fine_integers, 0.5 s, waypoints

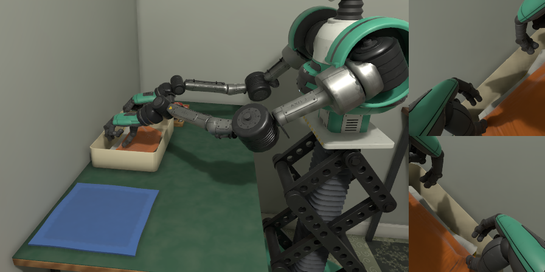R 678 -219 71, 38 -3 -93, 92 14 37, 34, tips 15 22 125, 23 72 126, 7 71 126, -10 40 66, -21 39 60. L 690 -33 74, 38 -1 -92, -90 21 -37, 34, tips 14 -22 124, 24 -72 126, 6 -72 125, -10 -40 66, -22 -39 59. Base. Camera 392 895 557, 1 -90 -44, -100 -3 4
67836,-21918,7149,18466,21183,3287,3444,1509,2225,12455,2348,7188,12587,665,7149,12558,-986,4047,6616,-2104,3877,5972,69018,-3282,7354,-17706,21983,-3631,3416,1446,-2239,12418,2385,-7153,12557,612,-7156,12516,-987,-4013,6591,-2158,-3948,5921,0,0,0

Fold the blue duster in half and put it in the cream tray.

68354,-21926,11123,18403,21117,3303,3714,1503,2081,12454,2348,7290,12588,666,7272,12559,-990,4056,6624,-2076,3869,5968,69440,-3295,11206,-17651,21923,-3680,3750,1546,-2143,12418,2386,-7275,12558,614,-7331,12519,-1015,-4017,6520,-2141,-3949,5924,0,-7,-2
